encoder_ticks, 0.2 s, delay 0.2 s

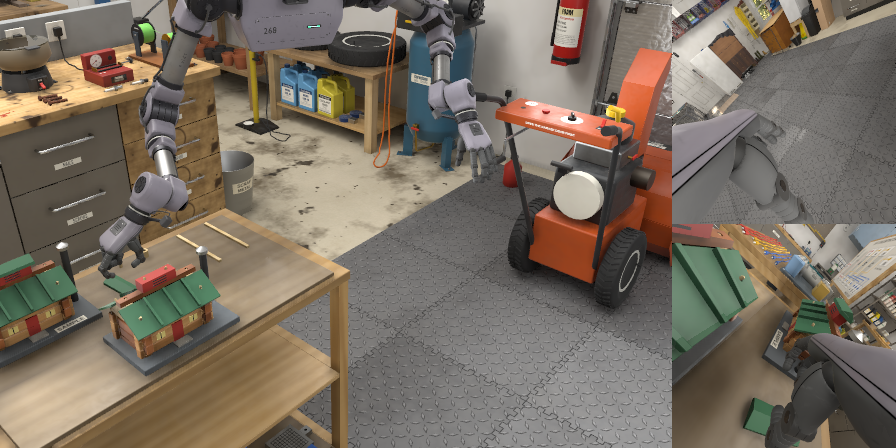R joints -15 25 86 -16 -65 81, 322 -542 828, -7 -6 -100, 37 -93 3, 30, tips 15 15 108, 24 78 110, 5 44 74, -11 40 66, -27 38 59. L joints -49 58 117 7 -29 52, 302 443 931, 0 0 -100, -100 0 0, 96, tips 15 12 123, 26 -105 124, 5 -106 125, -16 -106 122, -40 -102 103. Torso joints 595. Base. Camera 1825 -535 1755, -82 30 -49, 35 94 -1
1878,2333,3022,1868,1314,2968,30,15,15,108,24,78,110,5,44,74,-11,40,66,-27,38,59,1491,2712,3377,2129,1717,2642,96,15,12,123,26,-105,124,5,-106,125,-16,-106,122,-40,-102,103,595,0,0,2048

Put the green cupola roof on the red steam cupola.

1796,2355,2966,1876,1481,3058,30,15,15,108,24,78,110,5,44,74,-11,40,66,-27,38,59,1493,2711,3378,2129,1716,2640,96,15,12,123,26,-105,124,5,-106,125,-16,-106,122,-40,-102,103,595,0,0,2048
